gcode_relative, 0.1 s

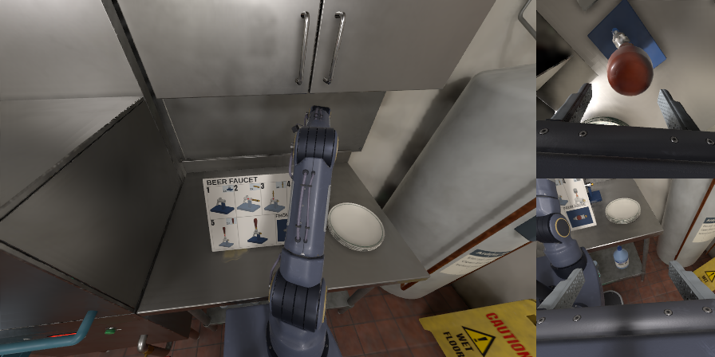R 280 -170 425, 17 81 -56, 98 -20 0, 110. L 229 721 209, -3 3 -100, 70 72 0, 86. Base. Head 84 42. Camera -21 85 705, 8 74 -67, 99 -10 0

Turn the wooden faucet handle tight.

T2 G91 G1 X7.4 Y-6.2 Z3.8 A2.4 B3.1 C0.2 S85.7
